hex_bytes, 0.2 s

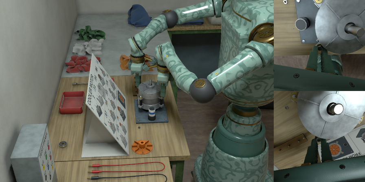R 1 827 1388, 1 100 -1, -19 0 -98, 9. L 114 827 1295, -1 100 0, 20 0 98, 9. Base. Camera 946, 0 53 85, 100 1 0

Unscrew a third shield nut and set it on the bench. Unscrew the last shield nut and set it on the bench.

8008008007FF809882F108008008007FB802875F14800800800
